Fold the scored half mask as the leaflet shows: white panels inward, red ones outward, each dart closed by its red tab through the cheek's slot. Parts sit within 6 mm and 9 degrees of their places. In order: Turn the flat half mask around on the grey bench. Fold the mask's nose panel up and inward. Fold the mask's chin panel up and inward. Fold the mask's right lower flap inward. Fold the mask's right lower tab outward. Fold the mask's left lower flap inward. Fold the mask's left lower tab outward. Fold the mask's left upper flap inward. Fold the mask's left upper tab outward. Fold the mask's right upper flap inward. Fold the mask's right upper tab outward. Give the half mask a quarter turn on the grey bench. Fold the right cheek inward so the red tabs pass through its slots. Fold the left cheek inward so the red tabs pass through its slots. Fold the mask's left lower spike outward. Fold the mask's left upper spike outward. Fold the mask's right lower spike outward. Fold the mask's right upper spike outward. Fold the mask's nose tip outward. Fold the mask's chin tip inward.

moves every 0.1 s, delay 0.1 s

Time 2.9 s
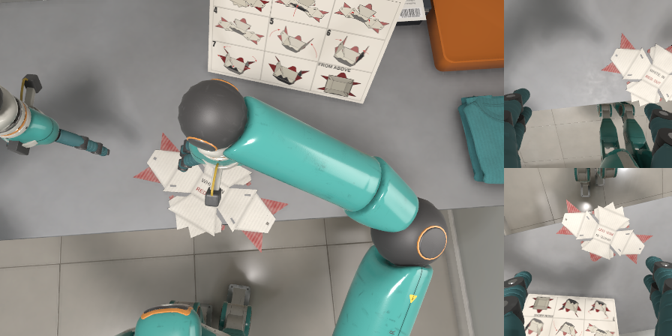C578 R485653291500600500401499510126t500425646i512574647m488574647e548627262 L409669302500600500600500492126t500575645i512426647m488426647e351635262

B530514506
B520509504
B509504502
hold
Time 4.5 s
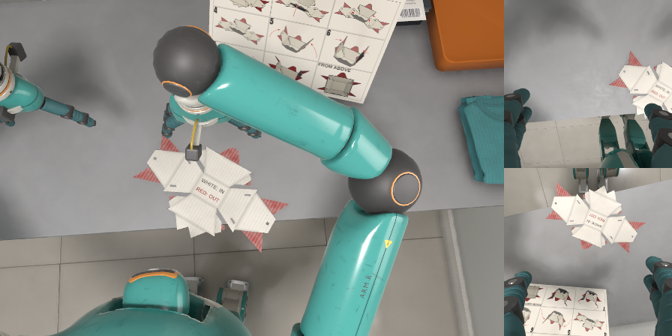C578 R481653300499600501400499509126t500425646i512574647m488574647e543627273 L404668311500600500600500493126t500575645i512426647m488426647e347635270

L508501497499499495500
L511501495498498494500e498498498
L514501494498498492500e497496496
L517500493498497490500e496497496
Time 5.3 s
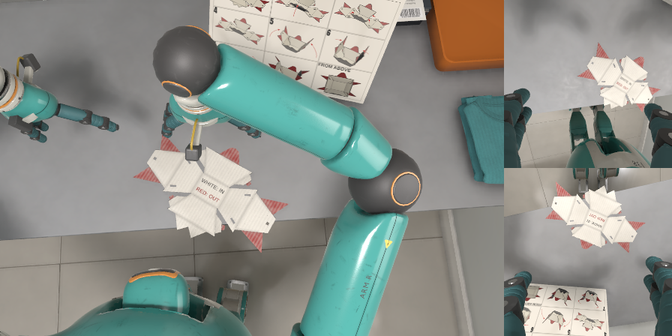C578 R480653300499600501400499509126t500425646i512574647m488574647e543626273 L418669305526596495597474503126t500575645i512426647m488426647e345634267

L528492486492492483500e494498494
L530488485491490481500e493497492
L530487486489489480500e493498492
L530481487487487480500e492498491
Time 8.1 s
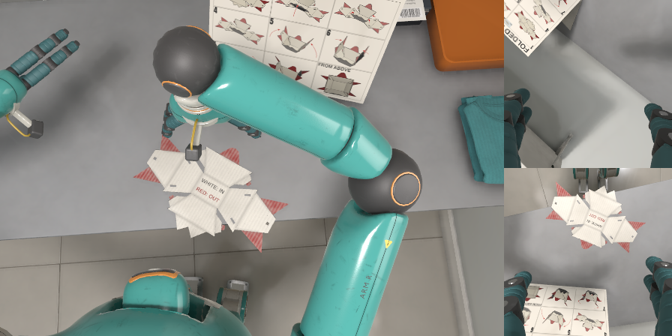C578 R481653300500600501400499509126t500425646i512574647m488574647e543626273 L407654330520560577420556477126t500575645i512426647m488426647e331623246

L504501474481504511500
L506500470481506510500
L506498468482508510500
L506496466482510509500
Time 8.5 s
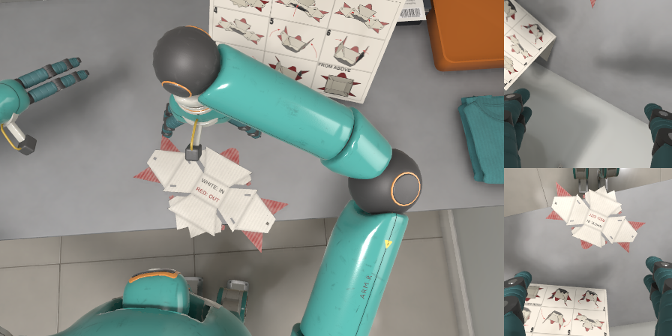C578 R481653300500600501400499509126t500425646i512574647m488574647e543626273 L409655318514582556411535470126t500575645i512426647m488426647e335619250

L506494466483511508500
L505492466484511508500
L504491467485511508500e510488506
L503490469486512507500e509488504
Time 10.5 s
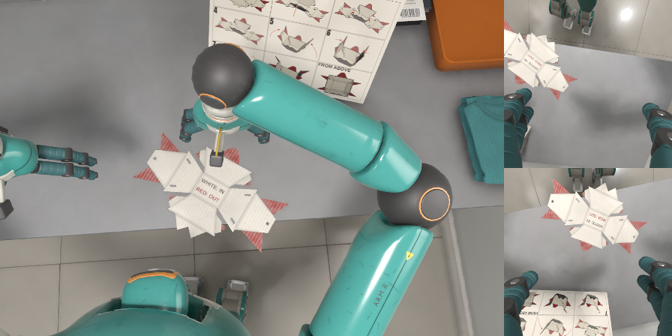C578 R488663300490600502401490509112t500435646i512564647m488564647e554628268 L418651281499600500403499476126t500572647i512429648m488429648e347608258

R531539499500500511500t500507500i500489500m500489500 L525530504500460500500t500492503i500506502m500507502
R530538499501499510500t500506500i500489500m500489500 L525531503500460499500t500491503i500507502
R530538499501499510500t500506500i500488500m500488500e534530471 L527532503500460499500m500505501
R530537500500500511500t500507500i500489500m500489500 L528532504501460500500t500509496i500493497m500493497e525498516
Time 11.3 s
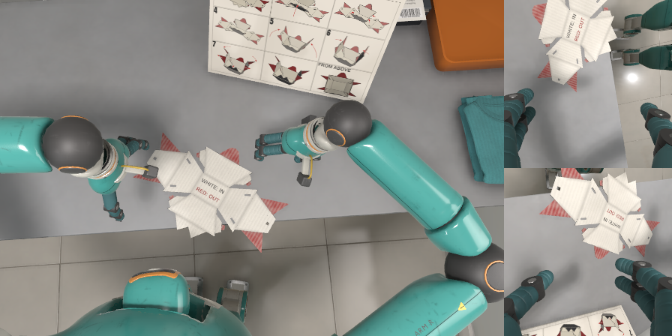C578 R514695300459591503409459507068t500452646i512537647m488537647e585650243 L442679284499600500488500401125t500572646i512429647m488430647e368607273

R527535500500500509500t500509500i500488500m500488500 L528533504500466499500e531508515
R526532499500500509500t500511500i500487500m500487500 L528532505500467500500e532509514
R516519499501500506500t500512500i500487500m500487500 L528531504501468500500e533509512
R505507500t500512500i500494500m500494500 L527532503501469500500e533511511
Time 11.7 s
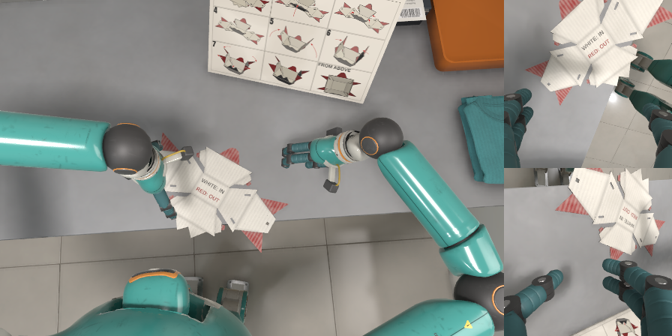C578 R525709300448585504415448507041t500464646i512523647m488523647e590656232 L455693286499600499538499408126t500573645i512428646m488428647e383610279

Rt500513500i500494500m500494500 L526531504500470499500e532511509
Rt500513500 L527532504500470499500
Rt500503499i500495499m500495499 L528530504501471500500
Rt500510496i500491497m500491497 L526528503501473500500
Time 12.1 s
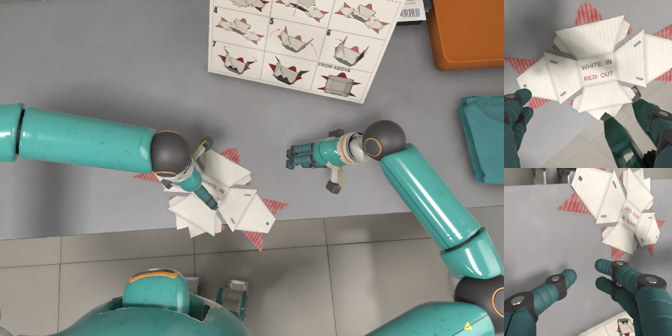C578 R525710300447585504416447507019t500480646i512515647m488515647e591657231 L467707288500600499575499434126t500573645i512428646m488428647e398616284

Rt500503499i500499499m500499499 L515519502500483499500
Rt500509498i500496499m500496499 L505506501500494499500
Rt500510497i500495498m500495498
Rt500499501i500504501m500504501
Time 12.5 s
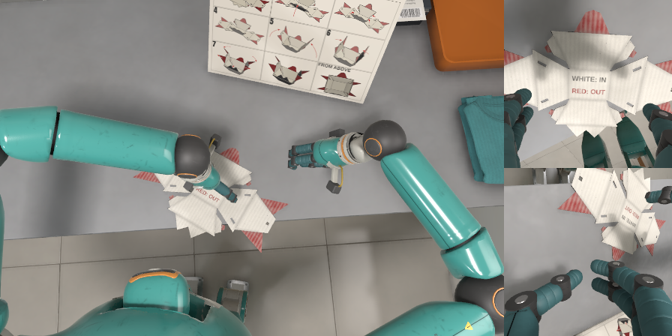C578 R525710300447585504416447507007t500487644i512510645m488510645e591656231 L472714289500600499587499451126t500573645i512428646m488428647e406621285

Rt500495503 L500503500
L500517499
L500531498
Rt500499500 L500537498e510519504
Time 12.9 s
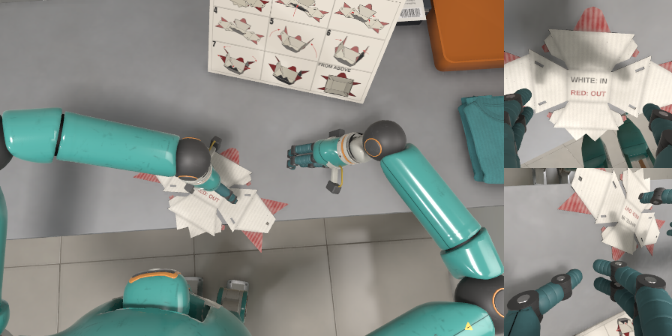C578 R525710300447585504416447507013t500484646i512514646m488514646e591656231 L472719288500600499587499451126t500573645i512428646m488428647e407622286

L501535498501500499500
L500526499
L499517499
L500511500
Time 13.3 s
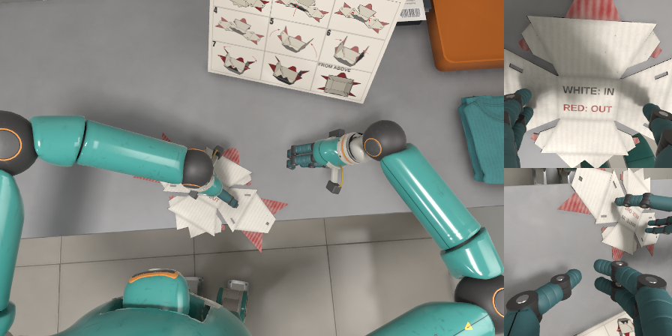C578 R525710300447585504416447507014t500484645i512515646m488515646e591656231 L472732288501600500587499451126t500573645i512428646m488428647e411630287

L500511500
L500507500
hold
L499506501i500502501m500503501
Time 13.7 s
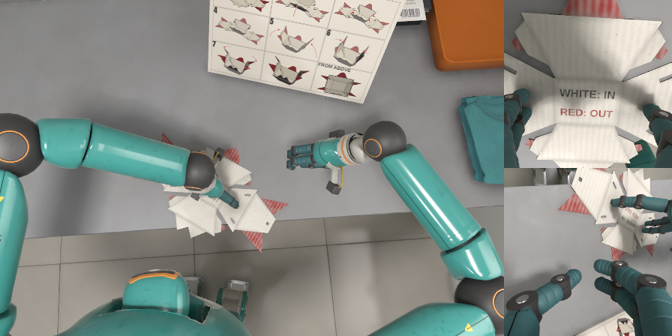C578 R525710300447585504416447507014t500484645i512515646m488515646e591656231 L473734288500600501587500451126t500573645i512426646m488426646e412632287

hold
L499506502499501499500t500500501i500503501
L497506507499508499500m500504501
L495506512499516499500
L494506517499523499500i500503502
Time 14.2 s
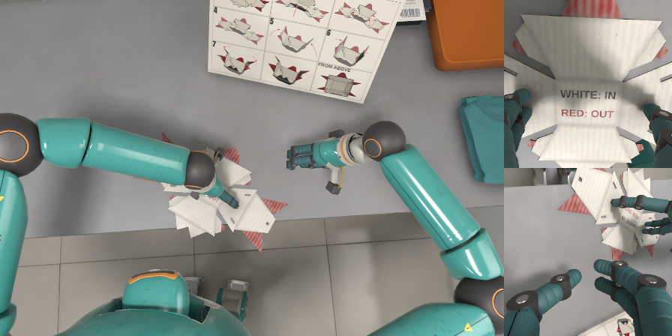C578 R525710300447585504416447507014t500484645i512515646m488515646e591657231 L472734289500600500585500447126t500575645i512427646m488427646e411633288

L493506520499528499500t500497501
L493506521499530499500t500496502i500504502m500504502e490509502
L493506521499530499500
L492506521499530499500t500495502
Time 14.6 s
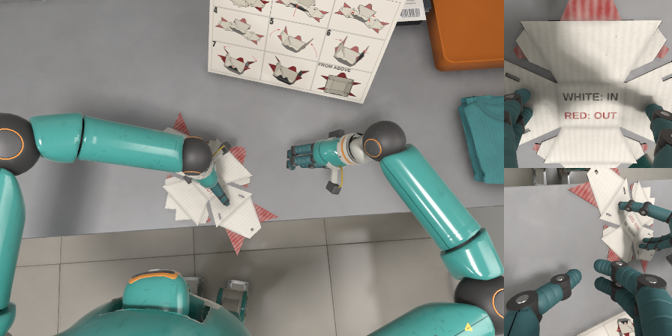C578 R525709300447585505416447507014t500484645i512515646m488515646e591656231 L470734297500600501556501417126t500576645i512427647m488428646e408636288

L492506521498529499500t500494501
L492506521498529499500t500495502
L493506520498529499500t500493503i500505502m500505502
L494506518498526500500t500495502i500504501m500504501e496510502
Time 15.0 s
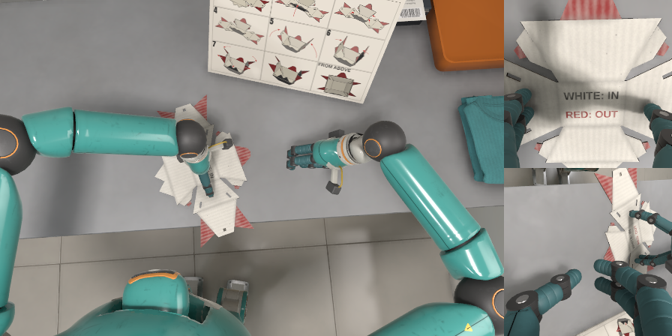C578 R525710300447585504416447507014t500484645i512515646m488515646e591656231 L467734305500600501522501403126t500574645i512428647m488429647e405639289

L494507515498521500500m500503501e498508501
L496507509498513500500t500496501
L498505503t500497501i500501500m500501500
L499498500m500499500
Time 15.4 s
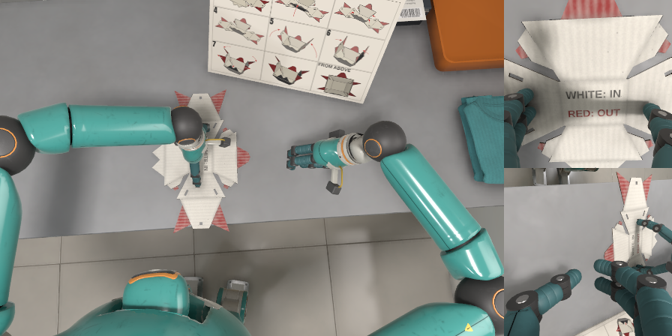C578 R525709300447585505416447507014t500484645i512515646m488515646e591656231 L466734311500600501494501400126t500573646i512430647m488431647e404640289

L499487500t500498500
L499471501t500499500i500499500
L500463500t500502499m500498499
L500475499
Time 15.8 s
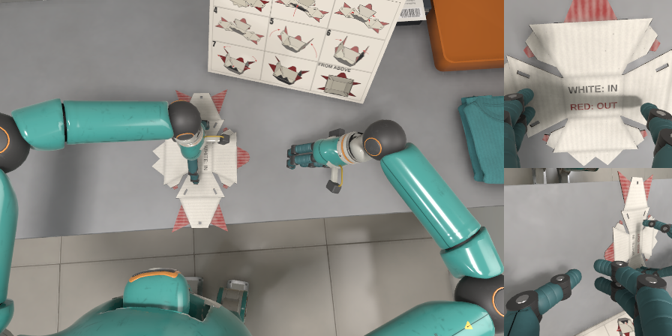C578 R525709300447585504416447507014t500484645i512515646m488515646e591656231 L465725311500600500493500400124t500571646i512429647m488430647e401635289

Li500499500
L500500500
hold
R498502499 L498500500501500497500t500495500i500504500m500505500
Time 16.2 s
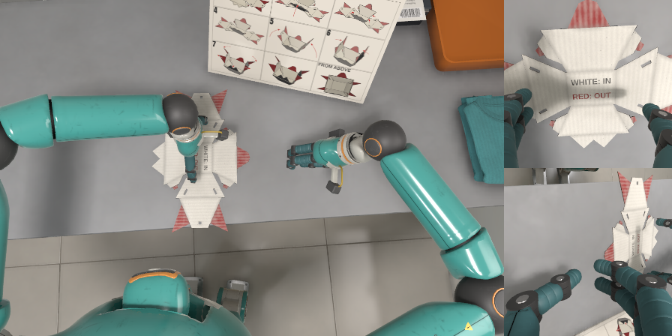C578 R525710300447585504416447507014t500484645i512515646m488515646e591656231 L465721311500600499492499400126t500573646i512428647m488428646e401633289

R484509498500499502500 L488500498502498484500t500488500i500511500m500513501e459497498
R468518496500498505500 L477500495503496471500t500488500i500511500m500513500
R460522496500497506500 L471500493504495464500t500491500i500510500m500512500
R460521496500497506500 L473498492505495465500t500494500i500510500m500511500
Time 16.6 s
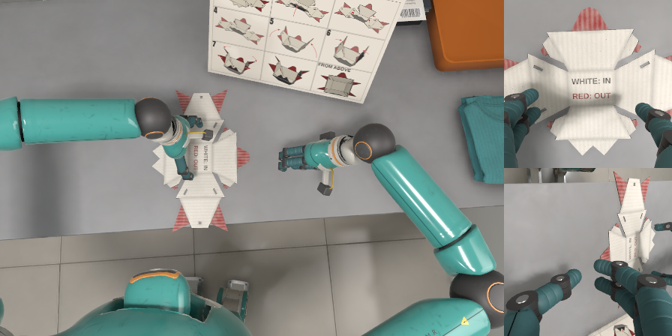C578 R518714299444583504418444505014t500484645i512515646m488515646e590660233 L461721310522598503496504400107t500562646i512438647m488439647e383633287

R461522495500497506500 L484498494503497478500t500495500i500510500m500512500
R462522495500497506500 L496499498501499492500t500495500i500510500m500512500
R462523496500497506500 Lt500494500i500510500m500512500
R465520496500498506500 Lt500492500i500511500m500512500
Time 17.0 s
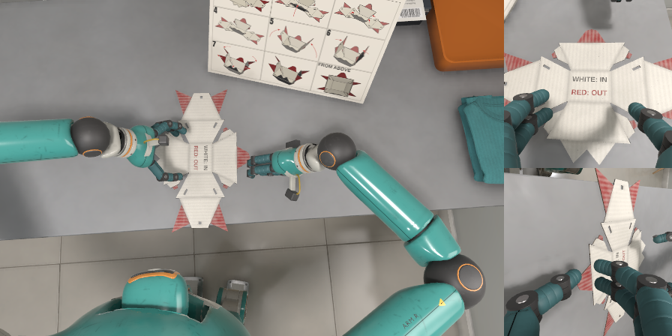C578 R500723297437577500423437502014t500484645i512515646m488515646e584671239 L454720308553584509502510400087t500555646i512449647m488453647e360639280

R477512497 Lt500492500i500511500m500512500
Lt500491500i500511500m500510500
Lt500491500i500511500m500505500
Lt500492500i500505500m500503500
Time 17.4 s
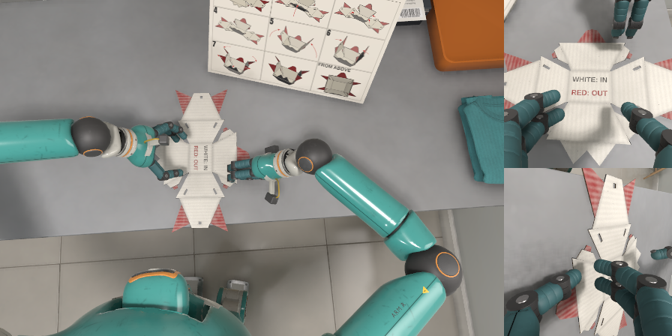C578 R490728296433574499426433500014t500484645i512515646m488515646e580678241 L454720308553584509503509400064t500546646i512462647m488467647e360639280

Lt500489500i500505500m500502500
Lt500498499i500504499m500504499
Lt500490498i500511498m500509498
Lt500498500i500502500m500501500
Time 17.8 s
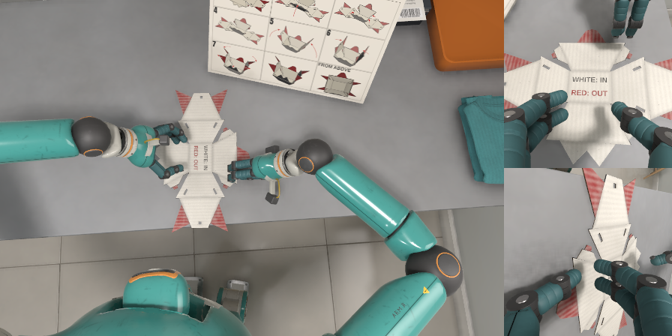C578 R490728296433574499426433500014t500484645i512515646m488515646e580678241 L454720308553584509503509400048t500536646i512470647m488471646e360639280

Lt500490498i500505499m500504499
Lt500499501i500496501m500496501
hold
Lm500496501
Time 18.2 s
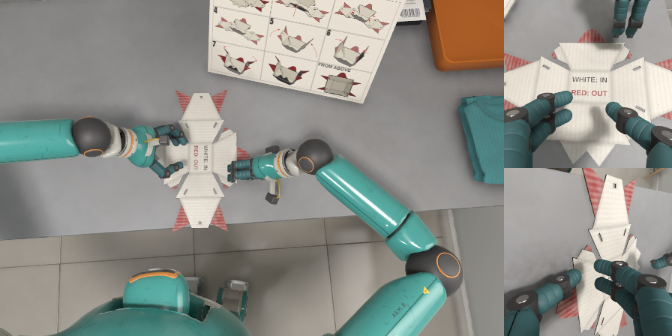C578 R490728296433574499426433500014t500484645i512515646m488515646e580678241 L454720308553585509503509400037t500528645i512474646m488474646e360639280

Lt500501500i500498500
hold
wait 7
R500500499 L507513501499500500500
R500499498501499500500 L514525502
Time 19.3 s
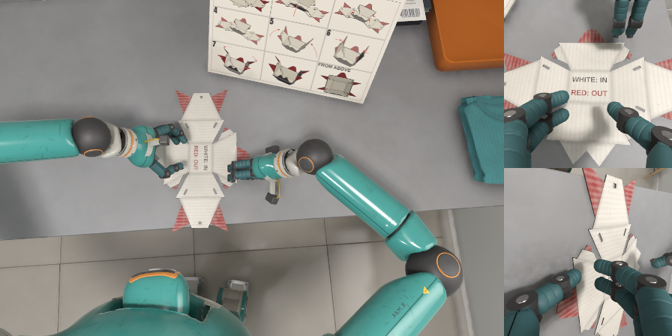C578 R490728296433574499426433500014t500484645i512515646m488515646e580677241 L455720308553584509503509400043t500531645i512470647m488471647e361640280

L515526502e519514510
L511519502
L507514502
R500501499 L503512500
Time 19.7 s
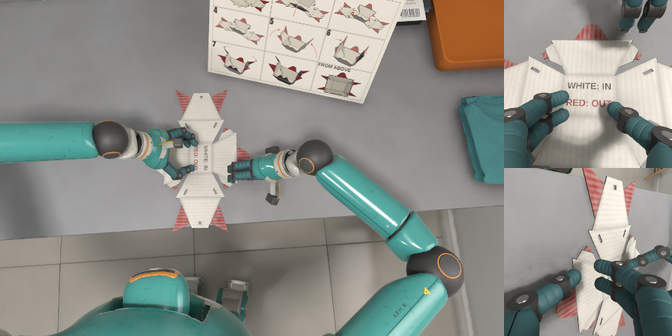C578 R490728296433574500426433499014t500484645i512515646m488515646e581677241 L460730309553585508502508400043t500531645i512470647m488470647e367645283

L502510500
L500510500
L500510499
Lm500498501
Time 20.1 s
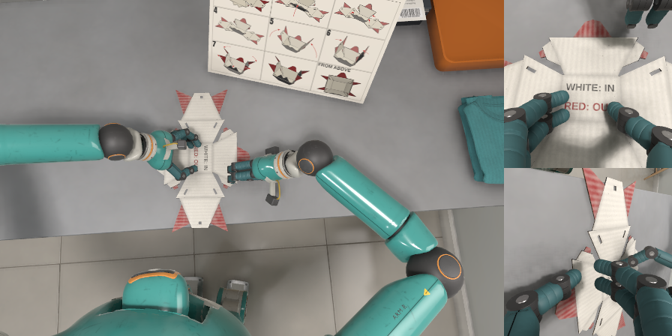C578 R490728295433574500426433499014t500484645i512515646m488515646e581677241 L461733309553584509503509400043t500531645i512470647m488471646e368647284

hold
Lt500501501m500498502
L499510500499500501500
hold
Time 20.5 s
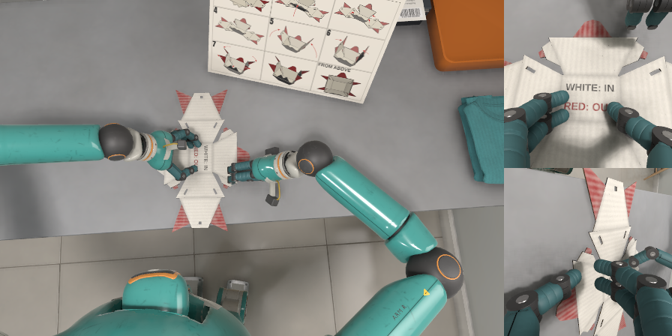C578 R490728295433574499426433499014t500484645i512515646m488515646e581677241 L461733309553584509503509400043t500531645i512470647m488471645e368647284

R501499502 L500510499
R501498503
Lm500497503
Lt500501501
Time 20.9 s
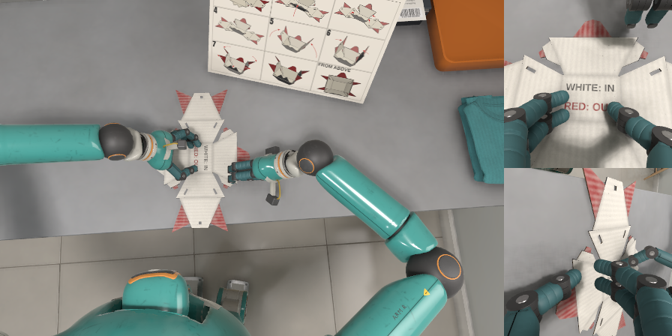C578 R490727295433574499426433499014t500484645i512515646m488515646e581677241 L461733309553584509503509400043t500531645i512470647m488471646e368647284

Lm500496503
hold
R500502501
R500507500499501501500
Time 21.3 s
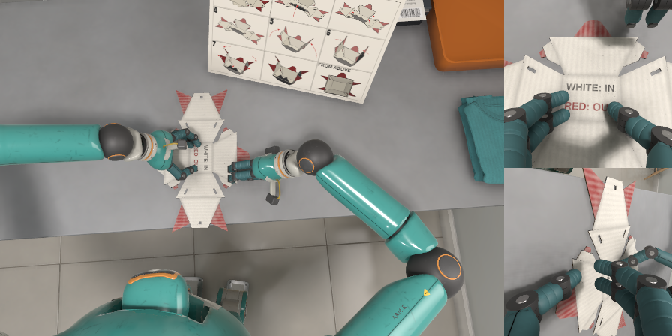C578 R490727295433574499426433499014t500484645i512515646m488515646e581677241 L461733309553584509503509400043t500531646i512470647m488471646e368647284

R500510500 Lm500495503
R499510501
R498508501 Lm500494503
R496504501 Lm500493502
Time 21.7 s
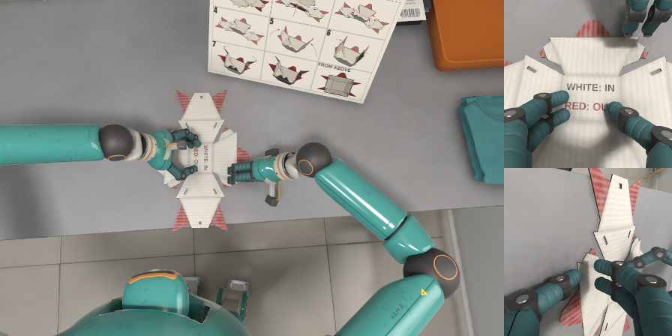C578 R490731295432573499427432500014t500484645i512515646m488515646e580679240 L461733309553584510503510400043t500531646i512470647m488472647e368647284

R495502501
R495501501
R496501501t500498501 Lm500493502
R497501501500500500500t500498501 Lm500493502
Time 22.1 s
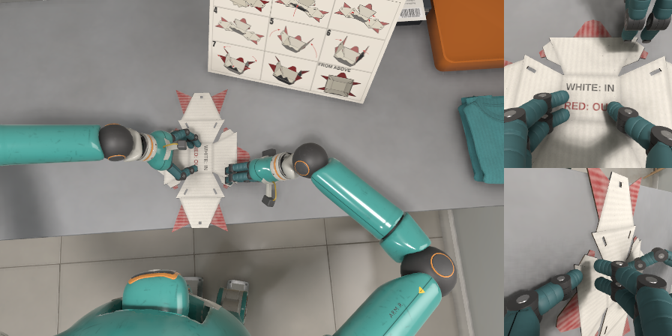C578 R488732295432574500426432500013t500485645i512515646m488515646e579680241 L461733309553584509503509400043t500531646i512470647m488471646e368647284

R497499501e500496503 Lm500493502
R497497501t500498501 Lt500502501
R497493501t500499501 Lm500492502
R497490501
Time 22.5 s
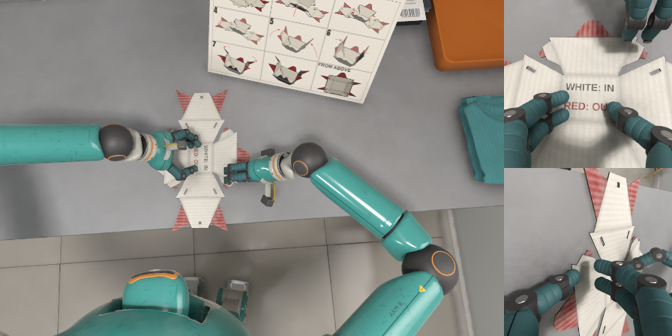C578 R488731295433574500426433500016t500482646i512515646m488515646e579679242 L461733309553584509503509400043t500530646i512470647m488471646e368647284

R497488502t500502500
R496488502t500503499
R494488502t500504499 Lt500503501
R493489501t500505498
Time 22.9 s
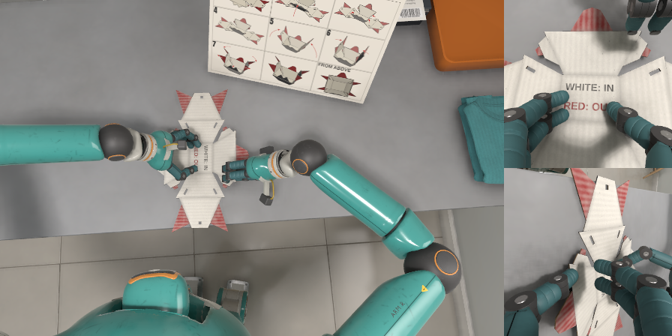C578 R487726295433574500426433500018t500480647i512515646m488515646e579677243 L461733309553584509503509400043t500530646i512470647m488470646e368647284

R495491501t500506498
R501496501t500506498 Lm500492503
R507499501t500505499 Lt500504501
R510500501t500501500 Lm500491503
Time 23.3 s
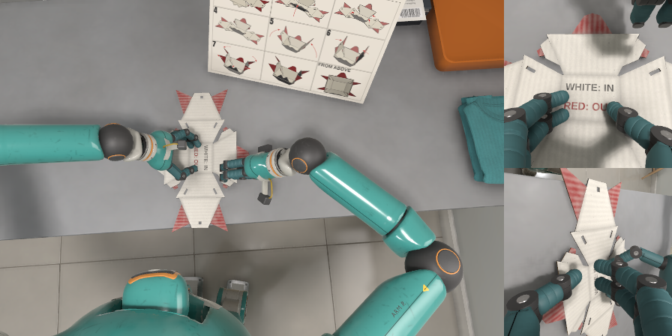C578 R486723295432574499426432500012t500485645i512515646m488515646e580675244 L461733309553584509503509400043t500530646i512470647m488471646e368647284

R508500502t500499500 Lt500504500
R504501502t500498500
Lm500490502
hold
